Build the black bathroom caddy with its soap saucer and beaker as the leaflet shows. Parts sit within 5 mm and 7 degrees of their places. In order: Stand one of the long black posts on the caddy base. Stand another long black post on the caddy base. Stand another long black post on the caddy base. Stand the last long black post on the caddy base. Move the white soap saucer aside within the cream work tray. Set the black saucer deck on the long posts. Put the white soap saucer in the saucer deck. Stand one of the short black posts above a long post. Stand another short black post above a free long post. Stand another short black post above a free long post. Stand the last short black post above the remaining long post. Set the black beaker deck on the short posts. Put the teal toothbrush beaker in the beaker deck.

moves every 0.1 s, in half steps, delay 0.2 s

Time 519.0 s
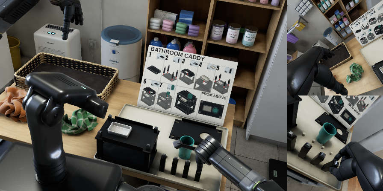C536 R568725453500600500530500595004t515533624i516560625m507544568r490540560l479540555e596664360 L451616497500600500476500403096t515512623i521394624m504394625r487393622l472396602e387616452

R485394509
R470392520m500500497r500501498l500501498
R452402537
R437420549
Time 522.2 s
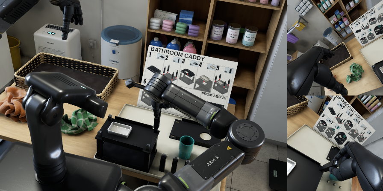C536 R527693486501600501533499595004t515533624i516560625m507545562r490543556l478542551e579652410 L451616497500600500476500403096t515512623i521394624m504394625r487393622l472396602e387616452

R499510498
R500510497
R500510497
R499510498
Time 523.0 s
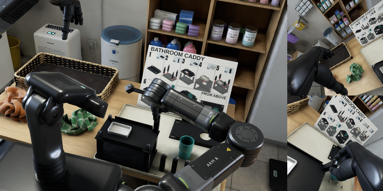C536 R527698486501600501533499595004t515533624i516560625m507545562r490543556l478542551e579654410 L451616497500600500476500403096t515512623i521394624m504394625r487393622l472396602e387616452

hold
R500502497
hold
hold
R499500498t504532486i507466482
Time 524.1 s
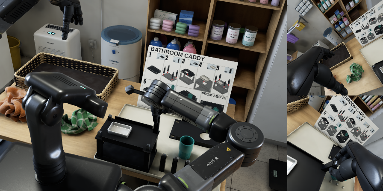C536 R527699486501600501533499595008t515530624i515562626m507545562r490543556l478542551e579654410 L451616497500600500476500403096t515512623i521394624m504394625r487393622l472396602e387616452

R499454496t500490500i500511500m500499505r500498504l501498504
R502436486t500492500i500508500m500499504l500499503
R508434471500498500500t500496500m500499507r500498506l501498505
R515474451m500500506r500500504l500500503
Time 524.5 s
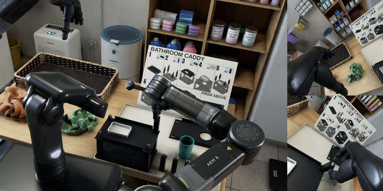C536 R528691485501600501533499595020t515522624i515571626m507544566r490541559l478540554e579651409 L451616497500600500476500403096t515512623i521394624m504394625r487393622l472396602e387616452

R523526434498498501500m500500506r500500504l500500503e535508448
R525562430l500500502e540526444
R521570436498498501500r500500502e534534446
R517572447r500500502e527536454
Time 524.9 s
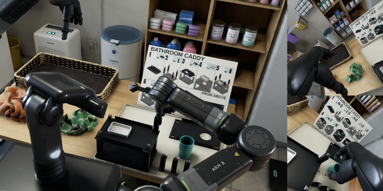C536 R531691476500600501531499595021t515521624i515572626m507544573r490541564l478540557e583650402 L451616497500600500476500403096t515512623i521394624m504394625r487393622l472396602e387616452

R513574457l501500501e517534467
R508574471r500499501e513532475
R504570479
R501554489
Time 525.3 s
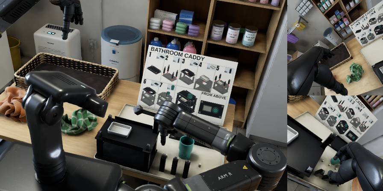C536 R534707466500600500531500595021t515521624i515572626m507544574r490541566l479540559e589657393 L451616497500600500476500403096t515512623i521394624m504394625r487393622l472396602e386616452

R500546493l500499501
R499524498
R499506498
R499498498
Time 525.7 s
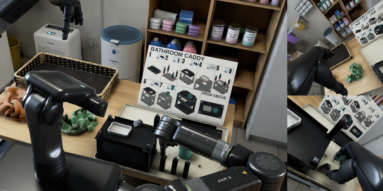C536 R535718464500600500531500595021t515521624i515572626m507544574r490540566l479539560e590663391 L451616497500600500476500403096t515512623i521394624m504394625r487393622l472396602e386616452

hold
hold
R499518498499498498500
R497538500499496498500
R496548498
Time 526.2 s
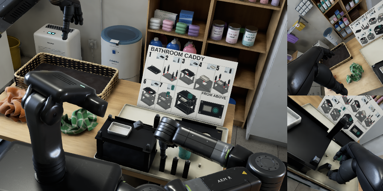C536 R535720464500600500530500595021t515521624i515572626m507544574r490540566l479539560e590664391 L451616497500600500476500403096t515512623i521394624m504394625r487393622l472396602e386616452

R498542497
R499526498
hold
R499498498
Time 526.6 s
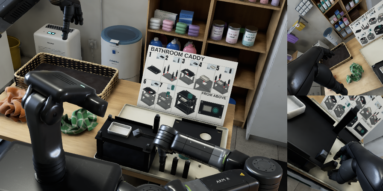C536 R535728464500600499529500596021t515521624i515572626m507544574r490540566l479539560e590667391 L451616497500600500476500403096t515512623i521394624m504394625r487393622l472396602e386616452

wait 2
Rt500504501i500494500
hold
Rt500505500i500494500
Rt500506500i500494500
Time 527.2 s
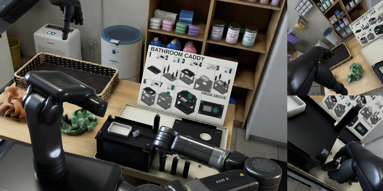C536 R535728464500600500529500596017t515524625i515568626m507544574r490540566l479539560e590668391 L451616497500600500476500403096t515512623i521394624m504394625r487393622l472396602e386616452

Rt500506500i500494500
Rt500505500i501494500
Rt500506500i501493500
Rt500509497i501490497l500500499
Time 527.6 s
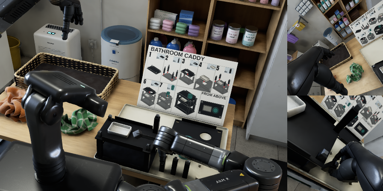C536 R535728464500600500529500596008t515530625i515562626m507544574r490540566l479539560e590668391 L451616497500600500476500403096t515512623i521394624m504394625r487393622l472396602e386616452

Rt502525490i504475489m500500498r500500498l500500498
Rt505539480i508463478m500500497r500500497l501500497
Rt506543477i508460475m500500497r500500497
Rt507543477i507459474m500500497r500500497l501501497
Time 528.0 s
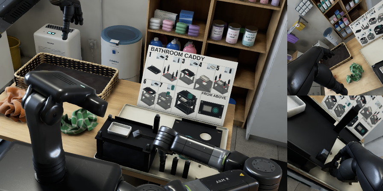C536 R535728464500600500529500596005t514532624i518559626m507544573r490540565l479539559e590668391 L451616497500600500476500403096t515512623i521394624m504394625r487393622l472396602e386616452

R498484497m500500497r500500497
R499462498t509542477m500500497r500500497l500500498e503478500
R499434498m500500497r500500497l500500498e505468496
R499408498e504460495
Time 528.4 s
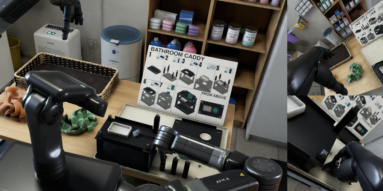C536 R535727464500600500529500596004t513533624i516560626m507544569r491540561l479540555e590668391 L451616497500600500476500403096t515512623i521394624m504394625r487393622l472396602e386616452

R497392500m500500497r500501497l500501498e502452496
R497388500
R488390501
R472394504t509541478m500501498r499501499l500501499
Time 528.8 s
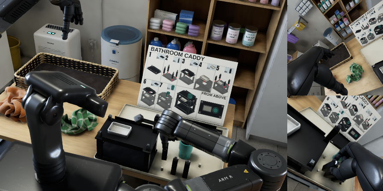C536 R535709464500600500529500596004t514533624i516560626m507544565r491540558l479540553e590660391 L451616497500600500476500403096t515512623i521394624m504394625r487393622l472396602e386616452

R445416510
R417448516e453462577
R395476521i509458474r500502499l500501499e438464590
R389488523500502500500e430470592
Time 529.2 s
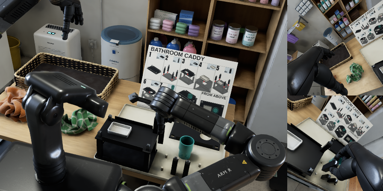C536 R525689466500600500529500596004t514533624i516560626m507545563r490541557l478541552e585649400 L451616497500600500476500403096t515512623i521394624m504394625r487393622l472396602e386616452

R389490523e422474588
R389490523e417478582
R389492520e410484577
R392492520500502500500e406482568
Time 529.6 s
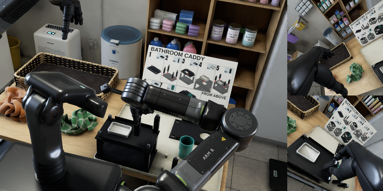C536 R505687470500600499530500595004t515533624i516560626m507545563r490543556l478542551e573645414 L451616497500600500476500403096t515512623i521394624m504394625r487393622l472396602e387616452

R392490520
R395494521
R414502516
R448520508
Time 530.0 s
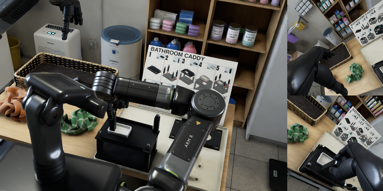C536 R481686476501600499531501595004t515533624i516560626m507545563r490543556l478542551e549641431 L451616497500600500476500403096t515512623i521394624m504394625r487393622l472396602e387616452

R478526501
hold
R502502499501500502500
hold
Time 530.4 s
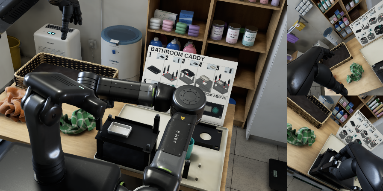C536 R473690477501600499531500595004t515533624i516560626m507545563r490543556l478542551e542643434 L451616497500600500476500403096t515512623i521394624m504394625r487393622l472396602e387616452

R500498497
hold
hold
R503498498
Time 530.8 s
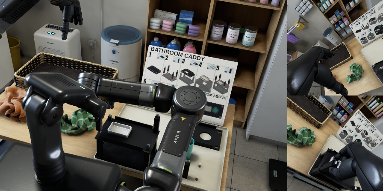C536 R473690477500600500531500595004t515533624i516560626m507545563r490543556l478542551e543643434 L451616497500600500476500403096t515512623i521394624m504394625r487393622l472396602e387616452

R505498496
hold
hold
hold
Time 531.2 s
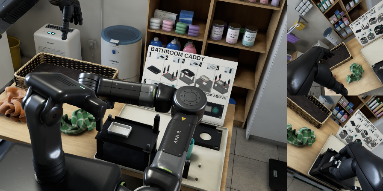C536 R474690477500600500531500595004t515533624i516560626m507545563r490543556l478542551e543643434 L451616497500600500476500403096t515512623i521394624m504394625r487393622l472396602e387616452

R500500497502502499500
R502506496503502500500
R502508496506502501500
R504510495
R502510496
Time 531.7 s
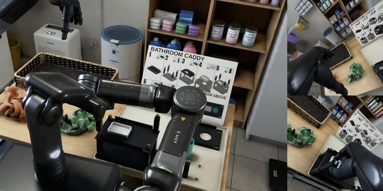C536 R474691477500600501532499595004t515533624i516560626m507545563r490543556l478542551e543643434 L451616497500600500476500403096t515512623i521394624m504394625r487393622l472396602e387616452

R500510497
R502508499
R500510497
R500510497
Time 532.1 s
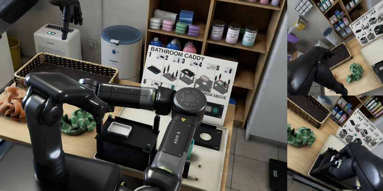C536 R474694477500600502532498595004t515533624i516560626m507545563r490543556l478542551e543645435 L451616497500600500476500403096t515512623i521394624m504394625r487393622l472396602e387616452

R500510497
R502510496
R502510496
R502510499e500500500
